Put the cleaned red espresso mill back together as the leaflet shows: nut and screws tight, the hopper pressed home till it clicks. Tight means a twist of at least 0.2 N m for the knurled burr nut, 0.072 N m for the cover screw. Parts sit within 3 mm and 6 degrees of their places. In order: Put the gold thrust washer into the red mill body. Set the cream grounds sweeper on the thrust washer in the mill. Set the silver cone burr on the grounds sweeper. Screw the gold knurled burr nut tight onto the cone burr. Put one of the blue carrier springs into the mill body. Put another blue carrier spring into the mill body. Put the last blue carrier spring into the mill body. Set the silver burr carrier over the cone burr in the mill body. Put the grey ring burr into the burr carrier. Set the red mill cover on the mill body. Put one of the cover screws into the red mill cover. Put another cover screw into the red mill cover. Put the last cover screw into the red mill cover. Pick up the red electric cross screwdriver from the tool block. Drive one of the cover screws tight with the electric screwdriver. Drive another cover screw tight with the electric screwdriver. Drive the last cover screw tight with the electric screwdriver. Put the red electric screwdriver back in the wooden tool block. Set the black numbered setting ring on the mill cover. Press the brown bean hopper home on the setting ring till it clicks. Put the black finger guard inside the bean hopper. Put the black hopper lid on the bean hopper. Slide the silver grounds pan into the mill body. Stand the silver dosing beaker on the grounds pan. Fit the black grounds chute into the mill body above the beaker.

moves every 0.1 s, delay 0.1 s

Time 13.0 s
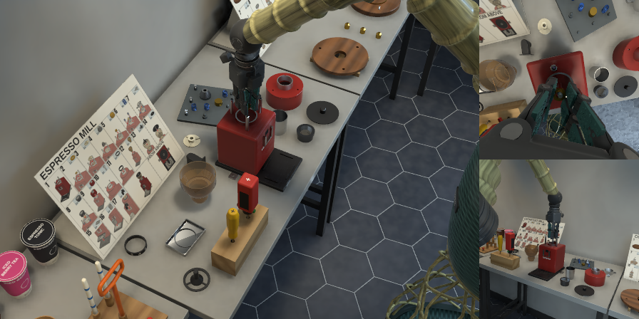C549 R505804566500600501584500554019e577665511

hold
R500502499
hold
R501503499
R502502499
R502502500
R501502501
R500502501
R499502500
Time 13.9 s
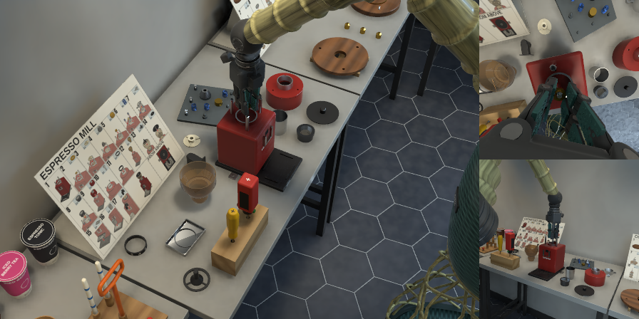C549 R506804566500600501584500554019e577665511

R498501499
R499501497
R501501497
R502502497
R502502499
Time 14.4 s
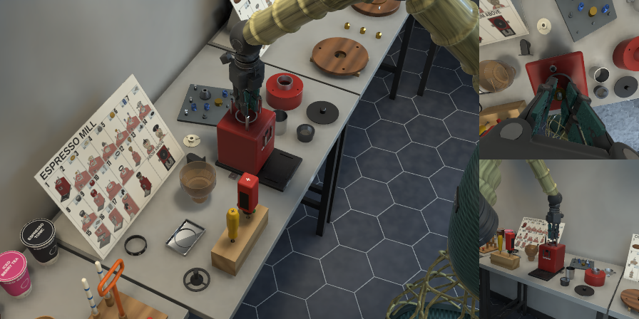C549 R506805566500600501584500554019e576665511

R502502500
R501502499
R500501499
hold
R500500499
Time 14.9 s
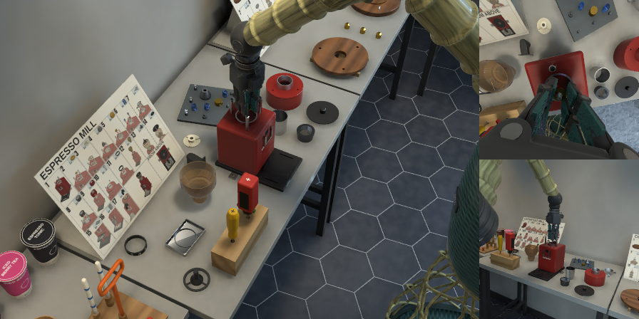C549 R506806566500600501584500554019e576665512

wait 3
R500501500499500500500
R500502500
R500503501
R500504500
R500505500
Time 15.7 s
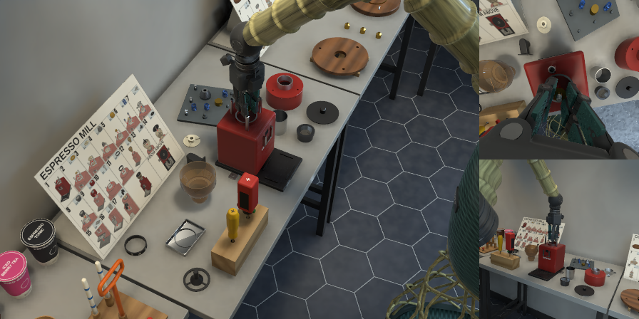C549 R506807566500600500584500554019e575666513

R500506500
R500506500
R500505499
R500505499
R500505499
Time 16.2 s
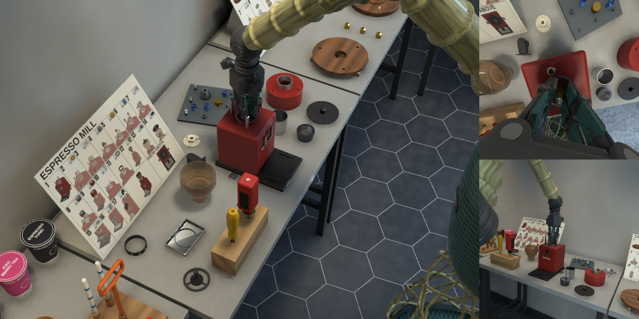C549 R506811566500600500584500554019e574667514

R500504500
hold
hold
R501500499500500500510
R501500499500500500508
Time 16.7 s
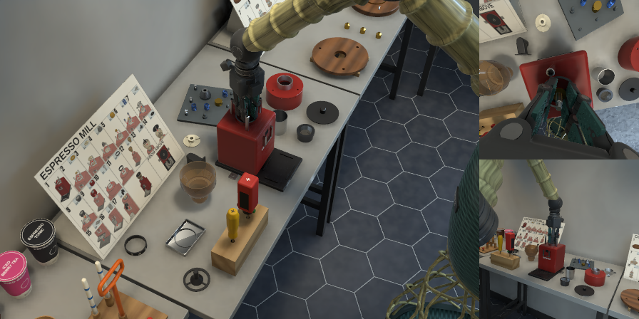C549 R506812566500600500584500554029e574668514

hold
hold
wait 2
R500495500
R500489500
R500479500
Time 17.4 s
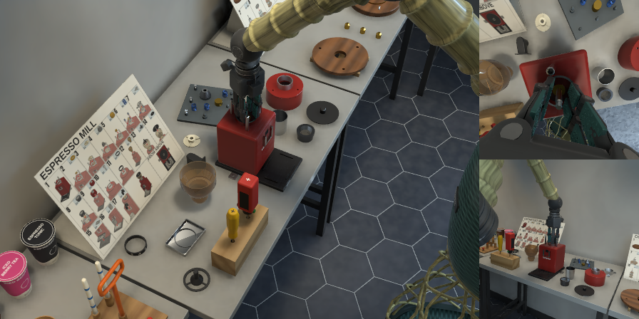C549 R506810566500600500584500554027e575667514

R500471500
R499466500
R496465502
R485464507500499499500
R473467512500498499500
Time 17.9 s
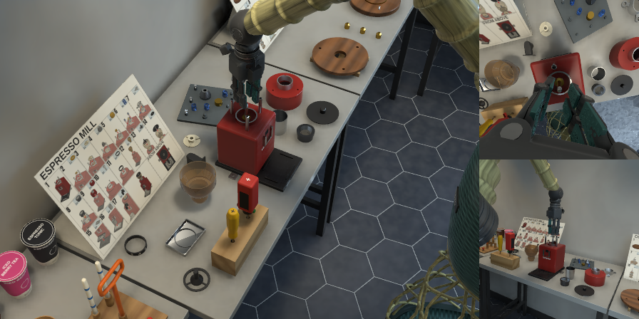C549 R503792567500600500584500554027e581661511

R462480516500497500500e486513510
R455495519500498500515
R458515518500498500500
R464531515500498500500
R473543511500498501500
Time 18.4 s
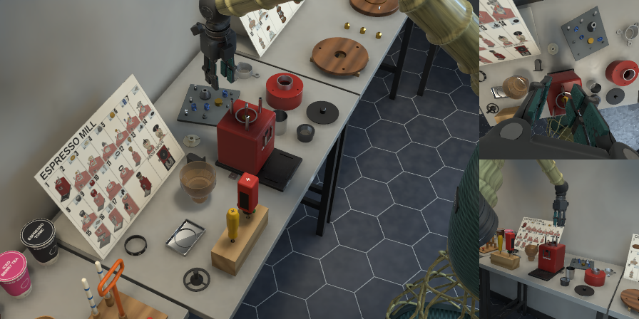C549 R484791576501600500582499557042e569673520

R478548509500498501500
R480550507500498501500
R480550508500498501500
R480550508500498501500
R481550507500498501500e477540511
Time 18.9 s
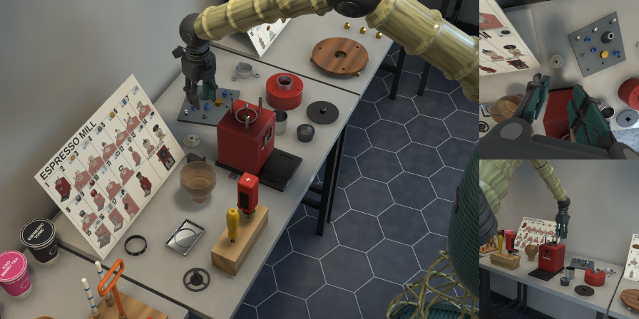C549 R472816581501600499580500560042e556692529

R484549506501498501500e480539509
R488547505501498501500e484536510
R492542504
R495535502500499501500
R498528500
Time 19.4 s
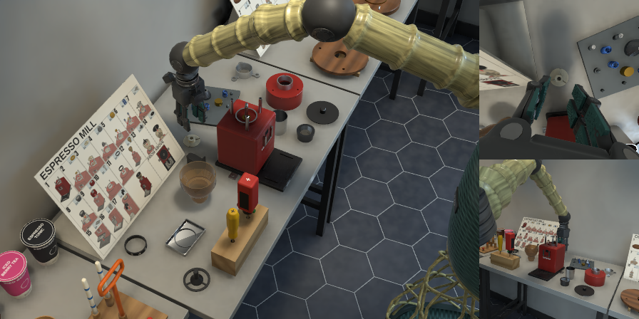C549 R465840584501600500578500562042e547710534

R499522500500499501500
R499515500
R500508500
R501503499
R501501499
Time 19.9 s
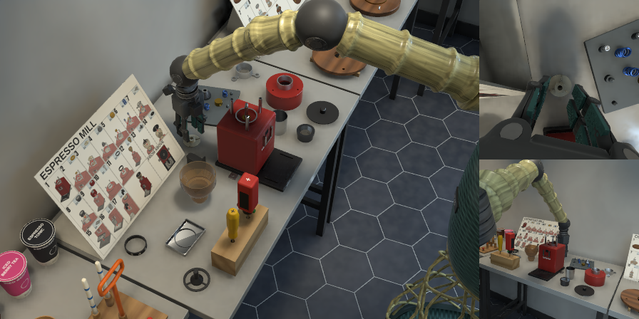C549 R464849584500600499577500563042e546715536

hold
hold
hold
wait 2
R500501500500498500497
R500502501500496500500
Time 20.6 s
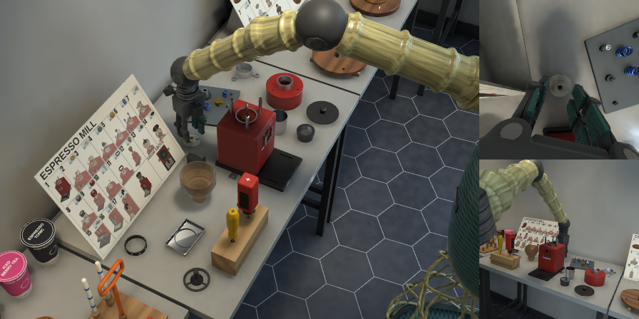C549 R465849584500600499577500564040e546715536

R500505501500494500500
R500508501500492500500
R500510500501492500500
R500510500501494500500
R500509500500497500500
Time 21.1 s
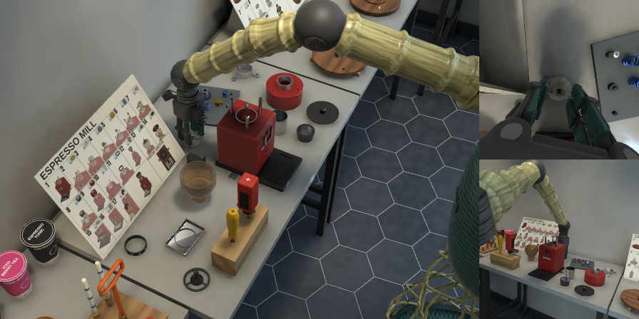C549 R465853585500600500568500573039e545718538

R501507500
R501504500
R500501499
R500500499500500500475
hold
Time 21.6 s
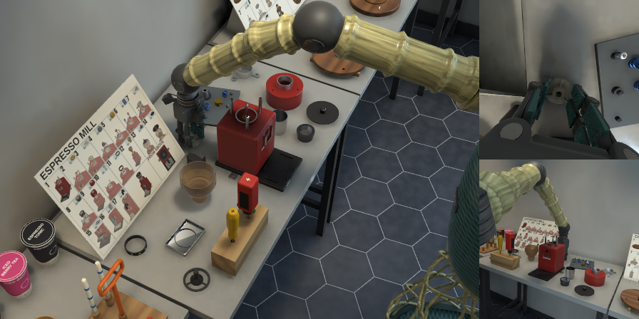C549 R465855584500600500568500574039e545719539

hold
hold
hold
hold
R500499500500500500494
hold
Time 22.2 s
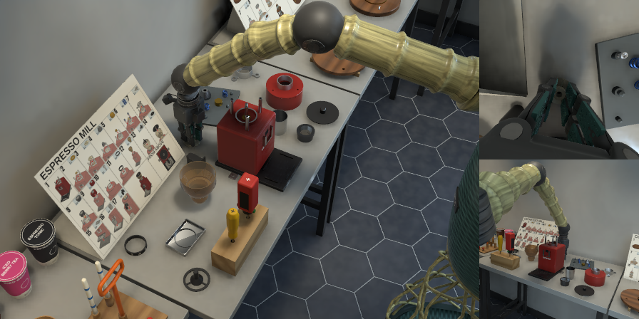C549 R465855585500600500568500574019e545719539

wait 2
R500494500
R500487499
R501475499500498500500
R503464499500497500500
R505453498500497500500
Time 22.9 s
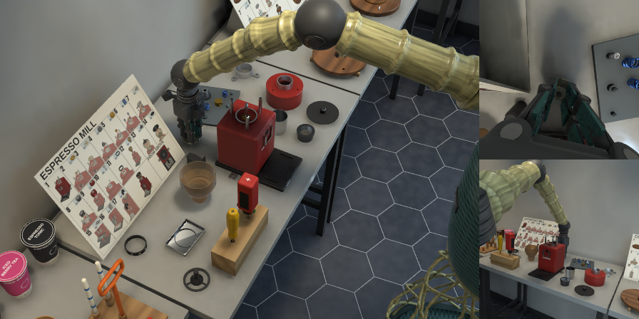C549 R465846584500600500566500575019e548712538

R508448496500496499500e514463489
R511446494500496499500
R515447493500496499500
R518448493500496499500
R520449492500496499500
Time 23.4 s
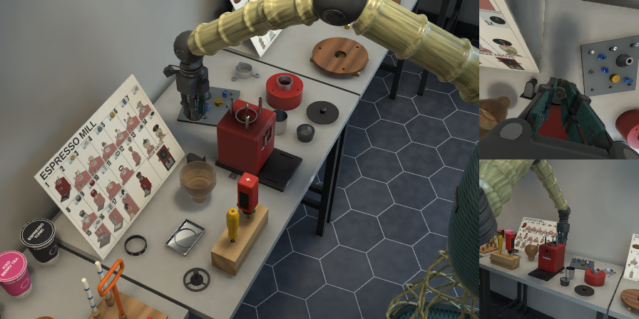C549 R470820582500600500561500579019e558690532

R521449490500496499500
R523449489500496499500
R526452488500495499500
R529457487499495499500e530464484
R536474484499496499500e528469484
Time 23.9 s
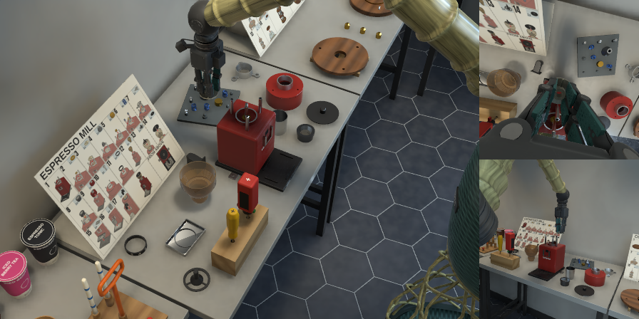C549 R483794576500600500554500584019e573668525

R541491482500496499500
R539503483500496499500
R533508485500497499500
R524512489500498499500
R517512492500498499500
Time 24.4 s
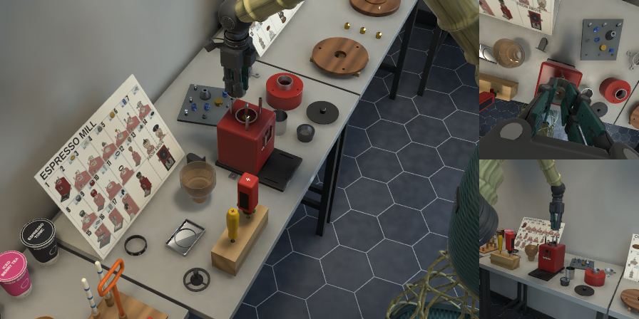C549 R502792568500600500548500588019e584658520

R510510495
R504508498500499500500
hold
hold
hold
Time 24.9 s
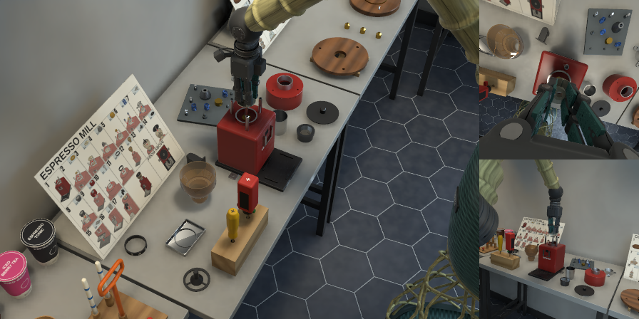C549 R505796566500600500546500589019e584658520

hold
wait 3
R500500500500501500500
R500501500500504500500
R500503500500505500500
R500505500
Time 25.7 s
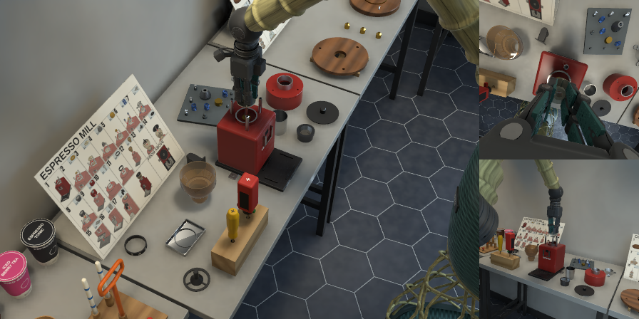C549 R505796566500600500550500587019e583659519

R500506500
R500506500
R500505500
R500504499
R500504499
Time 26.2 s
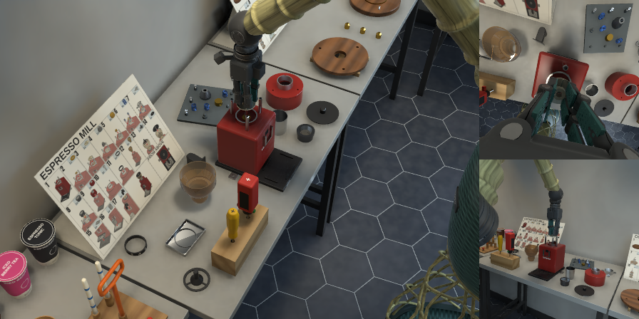C549 R505799566501600500551500586019e582660520

R500505500
R500505500
R500505500
R501505499
R500499500
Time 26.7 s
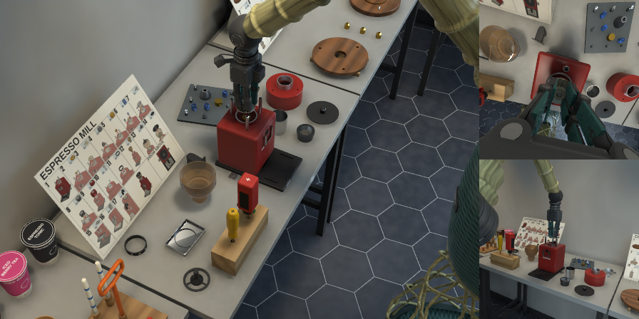C549 R505802566501600500551500586019e581661521

R499498500
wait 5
R500501500
R500502500
R500503499
hold
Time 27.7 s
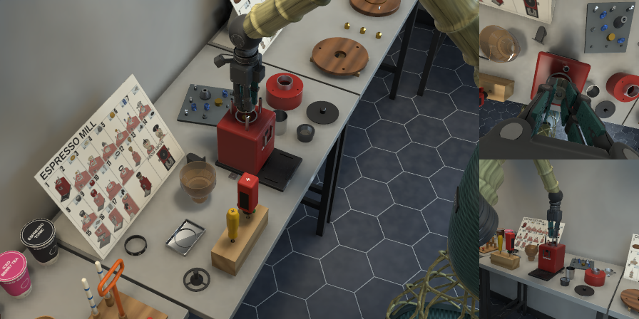C549 R505801566500600500551500586019e581661521

R501502499
R501502499
R501502500
R500500501
R499500501
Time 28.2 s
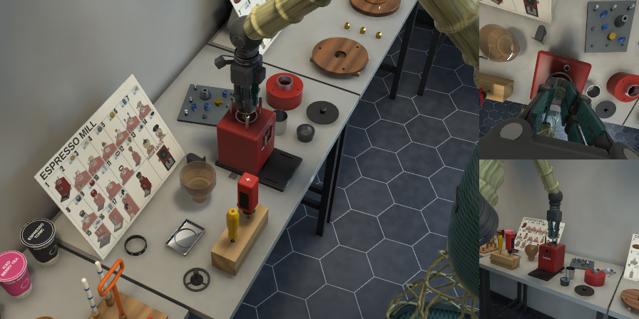C549 R506802566500600500551500586019e581661521

R498501501
R498503499
R498503498
R499502498500500501500
R501501498
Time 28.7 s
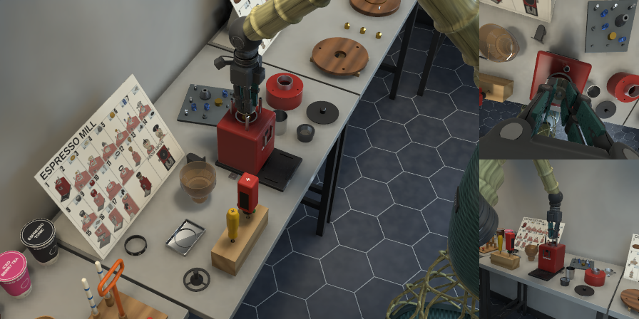C549 R505803566501600500551499586019e580662521

R501501500
R501501501
R500501500
R499501500
hold
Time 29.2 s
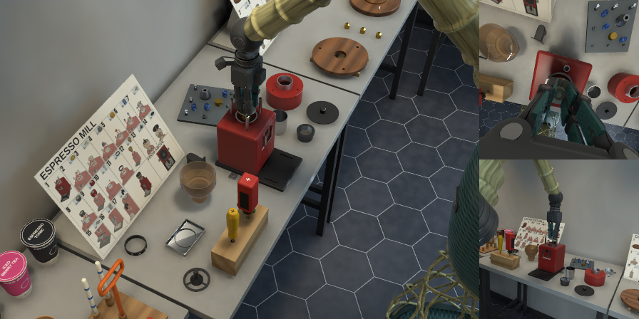C549 R505804566500600500551500586019e580662522

hold
hold
R500501500
R501502500
R501503500
R501504500
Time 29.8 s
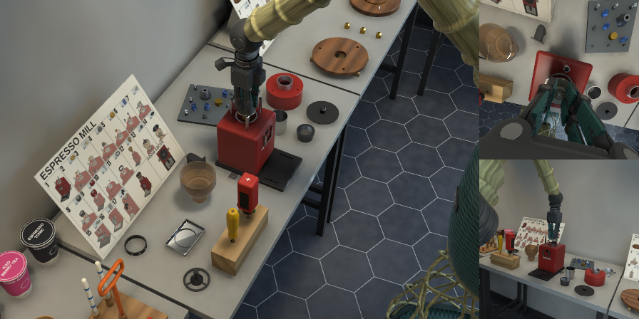C549 R506805566500600500551500586019e580662522

R500505500
R500506500
R500506500
R500505499
R500505499
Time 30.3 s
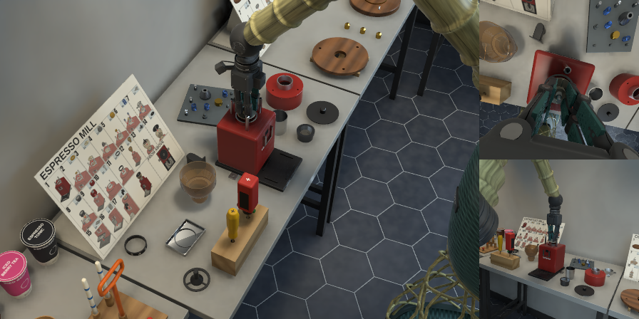C549 R506808566500600500551500586019e578663523

R500505500
R500505500
R500506500
R500506500
R500505500
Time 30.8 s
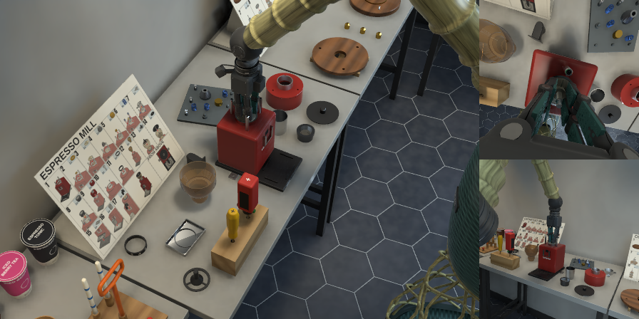C549 R506811566500600500551500586019e577665524

R500504500
hold
hold
R500500500
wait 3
R500500500500500500510
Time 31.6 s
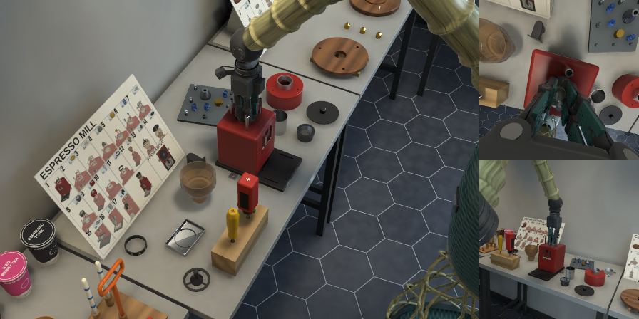C549 R505812566500600500551500586019e576665524

R500500500500500500507
hold
hold
hold
hold
hold
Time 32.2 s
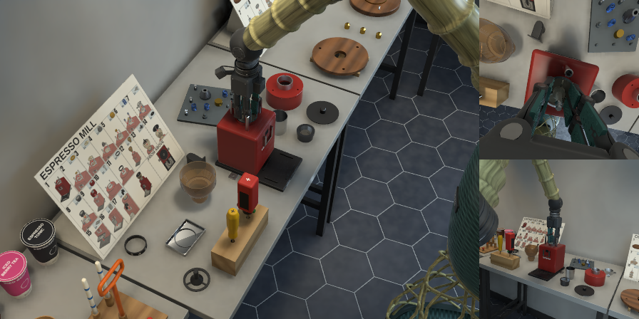C549 R505812566500600499551500586026e577665524

hold
hold
R500496500
R501490499
R501479499
R501471500500501501500
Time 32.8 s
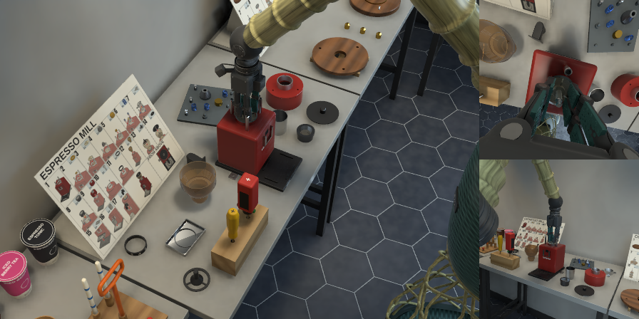C549 R506805566500600500551500586026e579663523

R499465502500502501500
R498465505500504500500
R490473519500506499500
R483486535500508499527
R478502545500508500500
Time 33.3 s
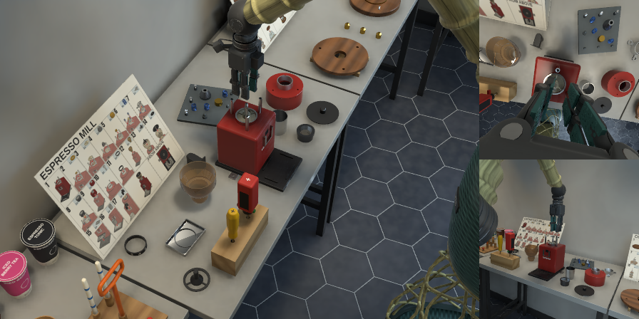C549 R501792577500600500560500580040e583660524

R477514547500508500500
R478519545500507500500
R478522544501507501500
R479526543501507501500e475534527
R479530543500507501500e475537527
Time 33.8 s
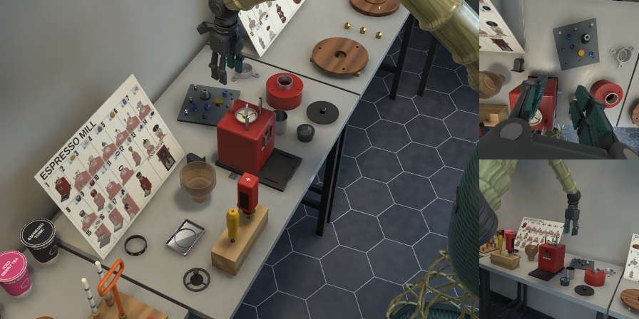C549 R490802599500600500569500572053e570675539

R480534539500507501500e477539528
R482537537501507501500
R483539535501507501500
R482538534501507501500
R483537533501507501500
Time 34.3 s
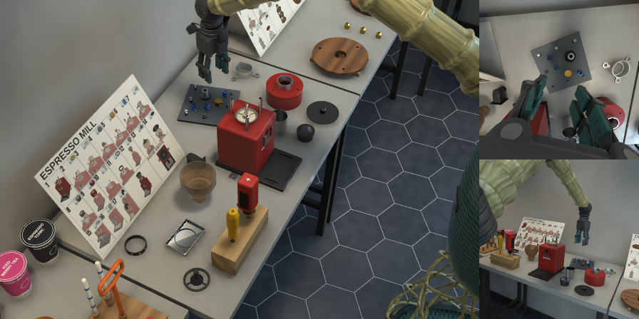C549 R480821619500600500578500563053e559698554

R485536531500506501500
R488534525500505501500
R490531519501505501500
R493527511501504501500
R497522505501503501500
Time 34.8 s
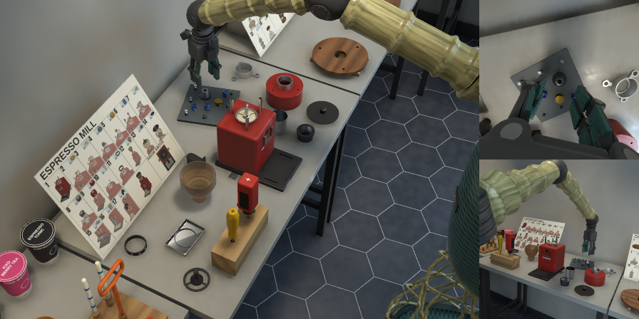C549 R474839632500600500584500555053e553718564

R499515501500502501500
R500509500
R500503500
R500501499501501500500
hold
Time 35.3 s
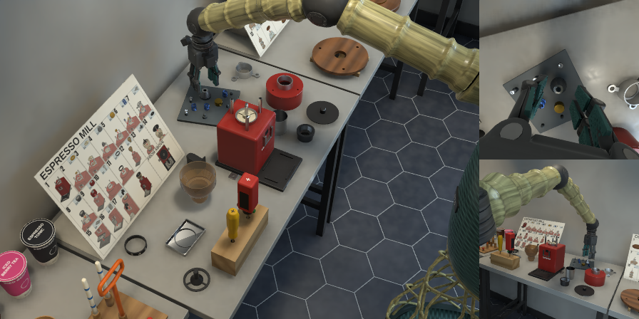C549 R474843632500600500585500552053e553721565

R500499499500500500500
hold
hold
hold
hold
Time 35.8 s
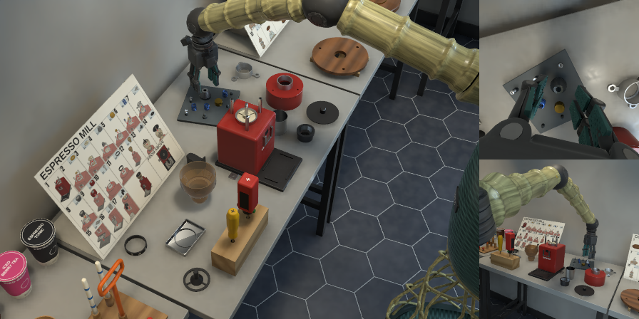C549 R474843632500600500585500552053e553721565

hold
hold
hold
R500499499
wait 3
R500506499
R500513499
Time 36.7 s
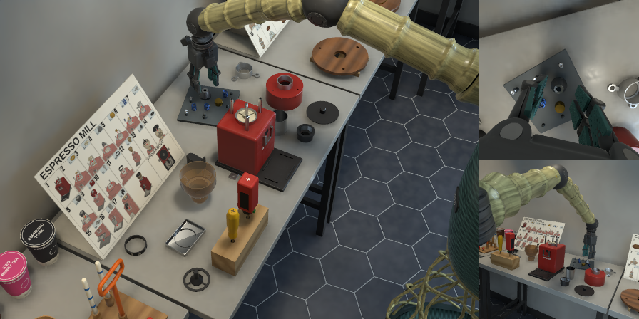C549 R474844632500600500585500553053e552722565

R501521499
R501525499
R500521499
R500514499
R500506499
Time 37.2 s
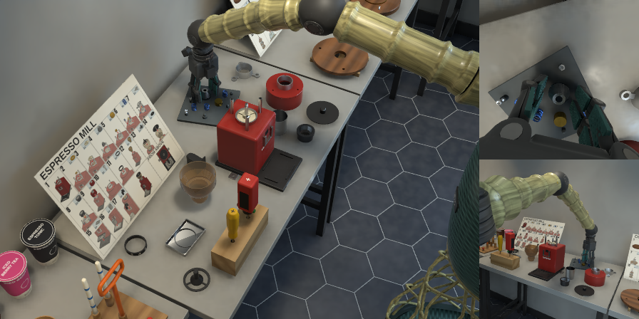C549 R474855632500600500585500552053e551729567

hold
R500500499500500500477
hold
hold
R500501500
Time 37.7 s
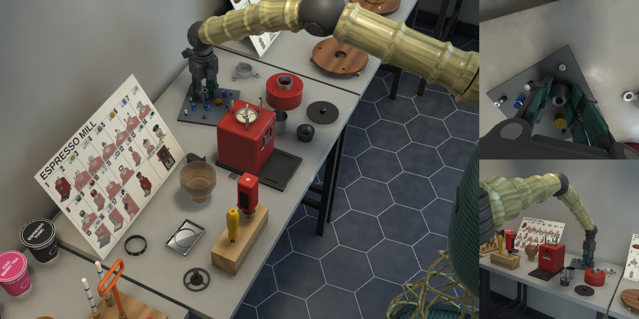C549 R474855632500600500585500553034e551730567

hold
R500501500500500500495
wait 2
R500495500
R500488500
R501475498
R504463495e504471489
R508454490
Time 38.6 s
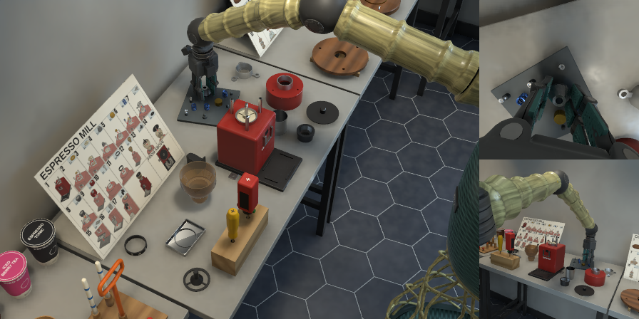C549 R475848632500600500585501553034e552722565

R512450485
R517452478
R522457473
R526462468
R527466464
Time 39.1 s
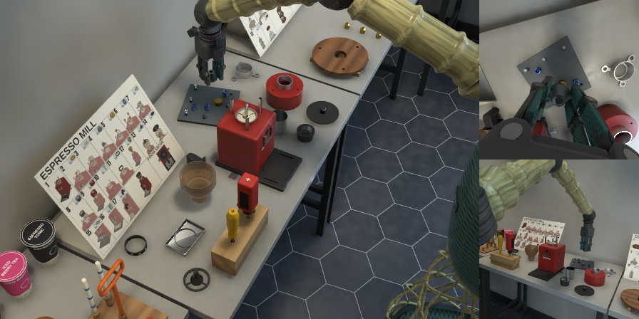C549 R483824621499600500585501553034e559695553

R528468463
R528469463
R528470463
R528470462
R526471460500499499500e521468463
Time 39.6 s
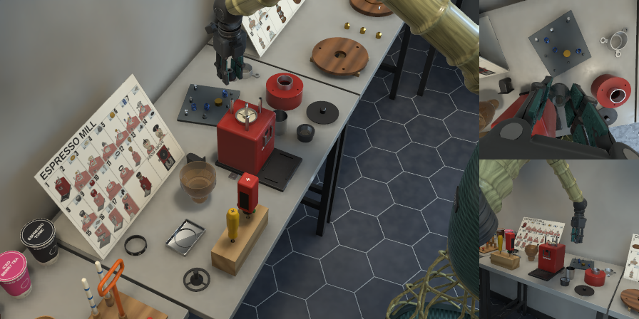C549 R497808601499600500585501553034e571673537

R521474457
R514480453
R508485453
R504490458
R502494463
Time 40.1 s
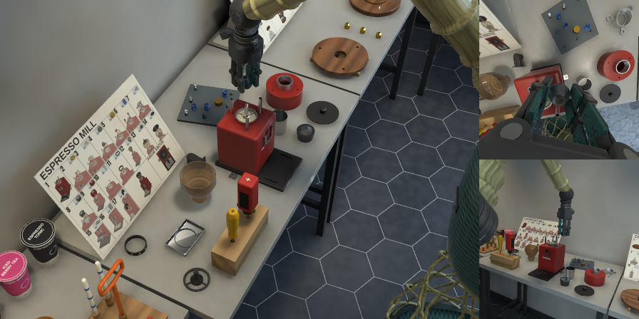C549 R506796576499600501584500554034e580662517

R501498471
R500502478
R500504488
R500505496
R500503499
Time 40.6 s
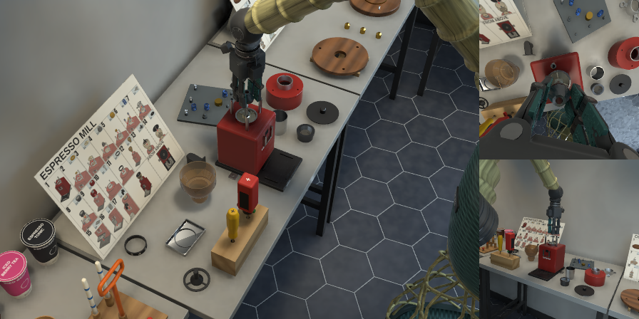C549 R506797566500600500584500554034e580661511

R500501500
hold
hold
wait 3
R500500500
R500501500
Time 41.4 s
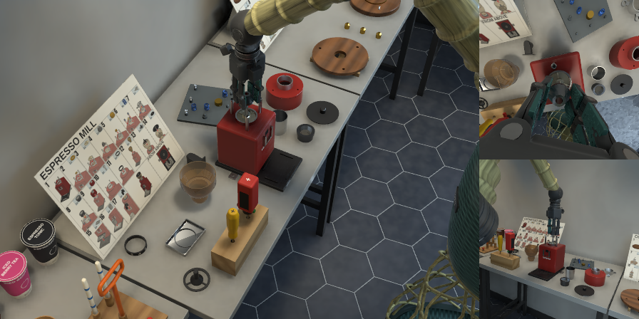C549 R506798566500600500584500554034e580661511

R500503500
R500505500
R500505500
R500504499
R501504499
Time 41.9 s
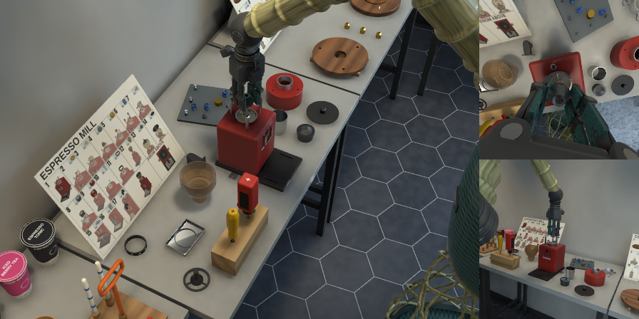C549 R505800566500600500584500553034e579662512

R501505499
R500505500
R499505500
R500505500
R500504499
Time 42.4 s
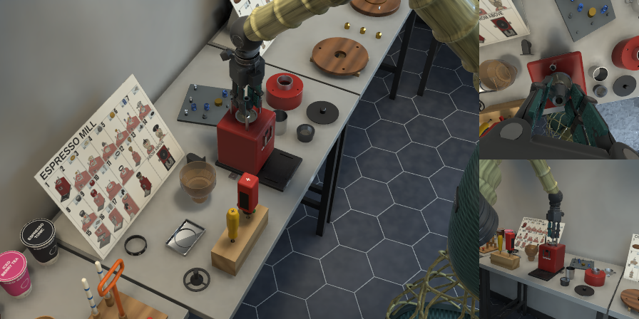C549 R506803566500600500584500553034e578664513

R500504499
R500505500
R500505500
R500505499
R501505499
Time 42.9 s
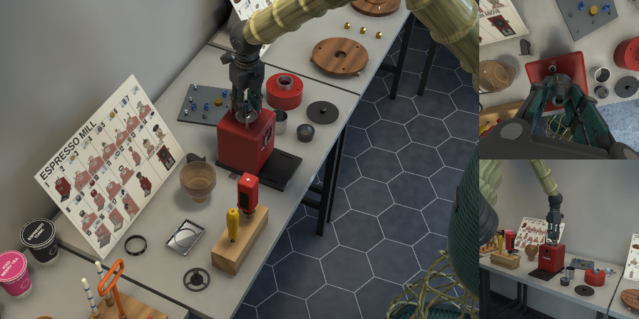C549 R505806566500600500584500553034e576665514

R501505500
R500505500
R500505499
R500505499
R500504500
